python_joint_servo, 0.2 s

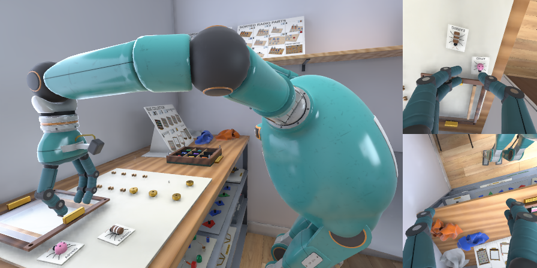R joints 139 116 -82 130 124 -109 -43, 291 -358 245, 0 0 -100, 0 100 0, 126, tips 0 -75 146, 12 74 147, -12 74 147. L joints 139 116 -124 80 -77 86 95, 379 639 102, 1 0 -100, -29 96 0, 29, tips 0 24 146, 12 -22 147, -12 -22 147. Torso joints 419. Base. Camera -43 822 299, 51 -84 -17, -86 -52 -3
right.servo_j([2.429, 2.033, -1.430, 2.261, 2.162, -1.897, -0.744])
right.gripper.move(0.126)
right.move_thumb(0.000, -0.075, 0.146)
right.move_index(0.012, 0.074, 0.147)
right.move_middle(-0.012, 0.074, 0.147)
left.servo_j([2.427, 2.023, -2.169, 1.404, -1.344, 1.500, 1.650])
left.gripper.move(0.029)
left.move_thumb(0.000, 0.024, 0.146)
left.move_index(0.012, -0.022, 0.147)
left.move_middle(-0.012, -0.022, 0.147)
torso.move(0.419)
base.move(0.000, 0.000, 0.000)

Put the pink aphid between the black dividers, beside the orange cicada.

left.servo_j([2.359, 1.981, -2.222, 1.293, -1.290, 1.407, 1.552])
left.gripper.move(0.030)
left.move_index(0.012, -0.023, 0.147)
left.move_middle(-0.012, -0.023, 0.147)
